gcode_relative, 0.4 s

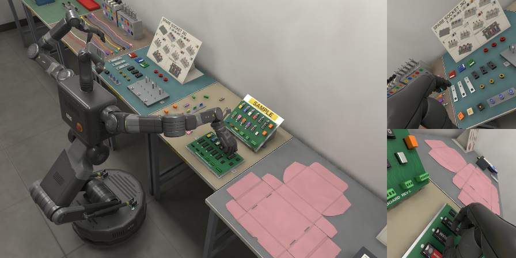R 441 -606 41, 1 0 -100, 4 -100 0, 4, tips 18 33 106, 18 61 108, 7 44 73, -10 41 65, -21 39 58. L 359 431 238, 0 0 -100, -100 0 0, 96, tips 15 12 123, 21 -106 124, 4 -106 125, -13 -107 122, -28 -104 102. Base. Camera -561 -1250 1346, 53 47 -70, 70 -71 5

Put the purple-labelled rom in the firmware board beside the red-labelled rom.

T1 G91 G1 X25.3 Y88.0 Z0.8 A-0.3 B0.0 C17.6 S26.0
T1 M100 (thumb) -2.0 -14.4 0.4
T1 M100 (index) -2.1 15.5 0.2
T1 M100 (middle) 0.0 -0.3 1.4
T1 M100 (ring) 0.1 -0.9 1.1
T1 M100 (little) -0.5 0.3 1.1
T2 G91 G1 X0.2 Y0.4 Z-0.2
